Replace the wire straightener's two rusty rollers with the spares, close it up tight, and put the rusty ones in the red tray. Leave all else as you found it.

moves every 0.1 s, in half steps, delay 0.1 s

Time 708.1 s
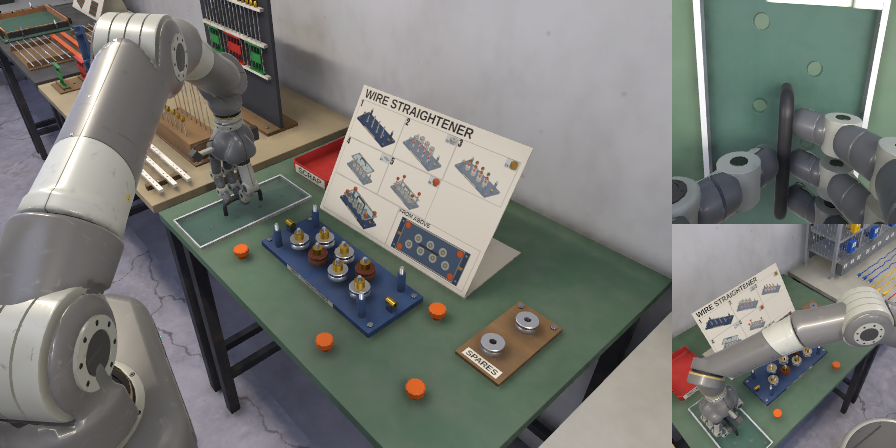C537 R436668509500600500437500578005t500485675i530513678m500513678r470513678e433556420

Rt500436505i500592491m500560505r500592491
Rt500437500i500589476m500553500r500589476
Rt500453492i500556474m500538494r500556474
Rt500473492m500525493
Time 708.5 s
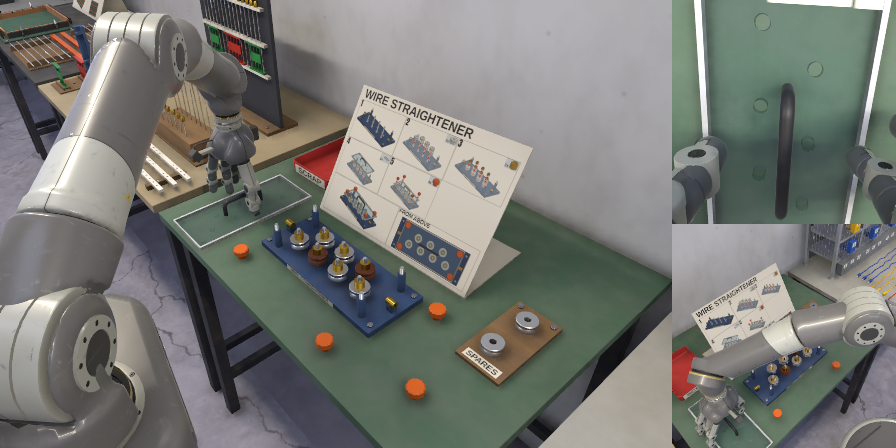C537 R436668509500600500437500578120t500428683i530606670m500571684r470607670e433556420

Ri500511491r500511491
hold
R502488500500504500500t500504498m500494498
R502466498500512500500t500509499m500489499
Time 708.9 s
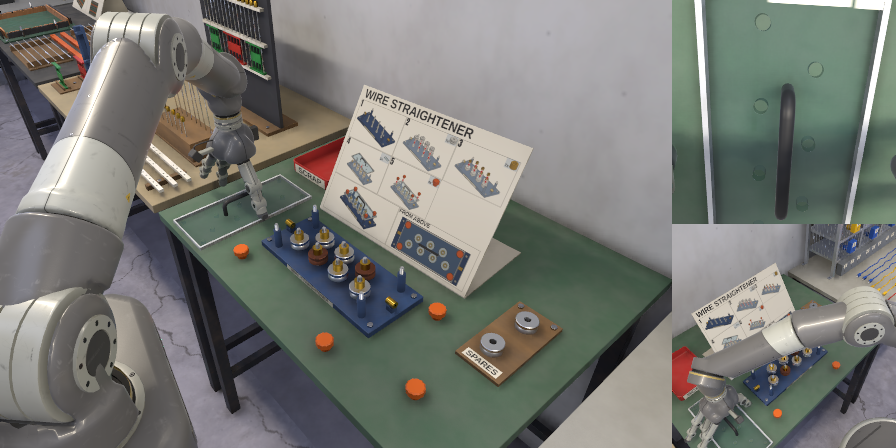C537 R436668509500600500437500578152t500410677i530624658m500590679r470624658e432556420

R514448482500528500500t500510499m500490499
R536440456500552500500t500510499m500489500
R556448434500562500500t500508499m500488500
R569462423500558500500t500507500m500488500
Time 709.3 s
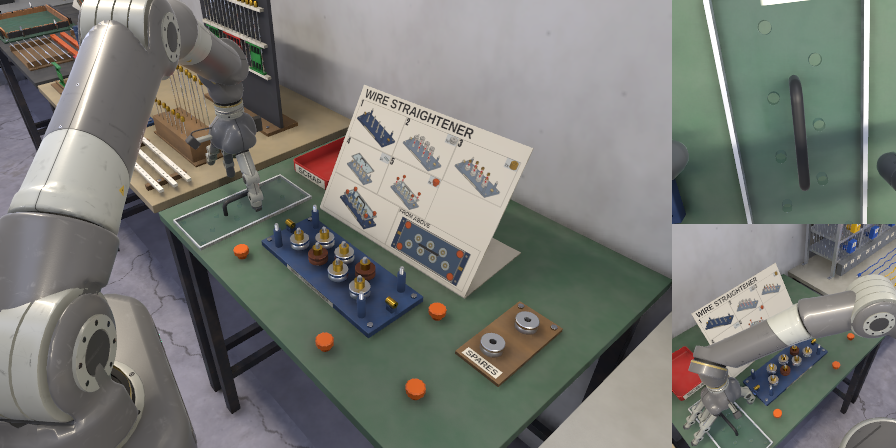C537 R441657503500600501462500593129t500422676i530624657m500575678r470625657e434542413

R572476416498554500500t500506500m500488500
R574482414498556500500t500506500m500488500e510442457
R572482414498556500500t500507500m500488500
R572482416498556500500t500508500m500488500
